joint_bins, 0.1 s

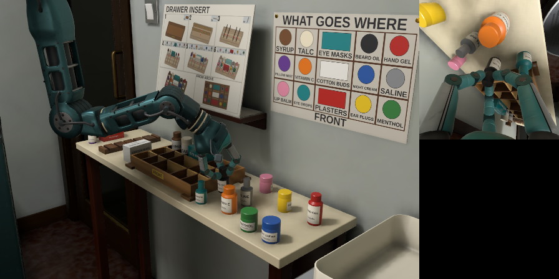R joints 38 -2 111 14 -58 -164, 442 -177 905, 39 21 -90, -67 73 -12, 18, tips 0 -17 152, 15 8 151, -16 9 152. Torso joints 760. Base. Camera -54 -1131 1335, 41 86 -31, 90 -44 -1

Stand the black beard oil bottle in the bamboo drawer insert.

117 124 136 115 128 146 6 128 128 128 128 128 128 128 128 128 128 128 128 128
